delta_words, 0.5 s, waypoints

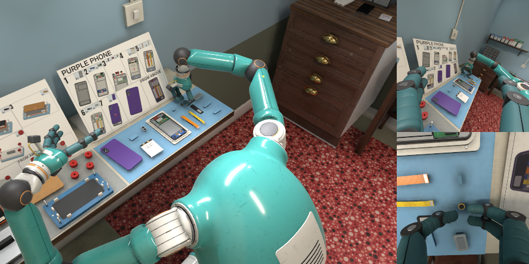R -29 949 1102, 1 100 0, -71 1 70, 14, tips 0 -16 130, 12 15 131, -12 14 131. L -315 677 640, 34 7 94, 90 -31 -30, 126, tips 0 75 145, 12 -74 147, -12 -74 147. Base. Camera 967, 3 72 70, 100 -4 0

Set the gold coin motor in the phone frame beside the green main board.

R down 10 near 2 open 1t500500500i500499500m500500500 L right 0 B500500500
